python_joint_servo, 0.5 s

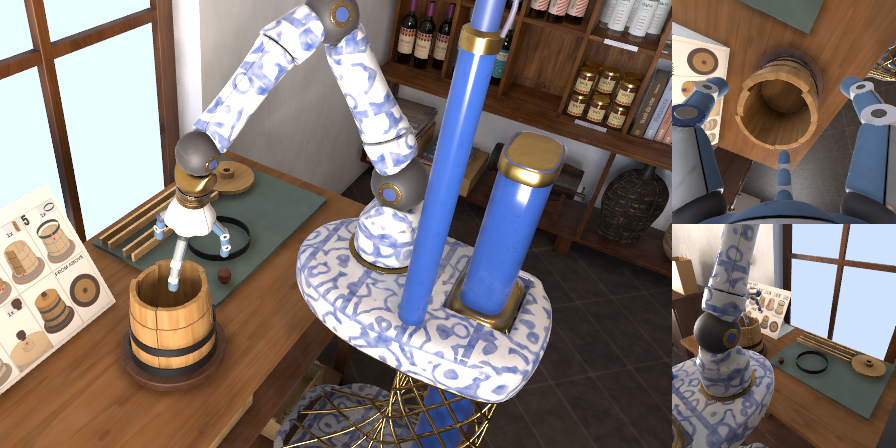R joints -1 26 54 120 -42 47 -90, 366 272 243, 17 -2 -99, -98 14 -17, 134, tips 0 -74 146, 65 38 147, -65 38 147. Torso joints 591. Base. Camera -247 978 1049, 32 -73 -61, -88 -47 10
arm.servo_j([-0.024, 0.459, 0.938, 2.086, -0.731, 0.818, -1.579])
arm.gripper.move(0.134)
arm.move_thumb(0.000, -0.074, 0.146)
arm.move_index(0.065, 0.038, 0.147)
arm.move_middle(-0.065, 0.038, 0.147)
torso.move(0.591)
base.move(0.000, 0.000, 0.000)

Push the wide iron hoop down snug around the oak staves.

arm.servo_j([-0.245, 0.545, 0.698, 1.874, -0.595, 0.968, -0.874])
arm.gripper.move(0.098)
arm.move_thumb(0.000, -0.061, 0.146)
arm.move_index(0.046, 0.026, 0.147)
arm.move_middle(-0.046, 0.026, 0.147)
